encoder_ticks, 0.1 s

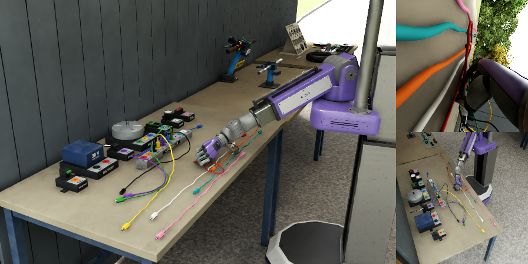R joints -31 63 61 91 -18 -163, 601 384 3, 80 13 -59, -12 99 7, 0, tips 17 36 103, 19 62 105, 7 33 75, -8 30 68, -18 31 60. Torso joints 693. Base. Camera 110 1986 805, 27 -89 -37, -96 -29 1
1698,2762,61,3081,1838,193,0,17,36,103,19,62,105,7,33,75,-8,30,68,-18,31,60,693,0,0,2048

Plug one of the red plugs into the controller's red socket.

1697,2760,61,3085,1839,189,1,17,34,103,19,62,105,7,33,75,-7,30,68,-18,31,60,693,0,0,2048
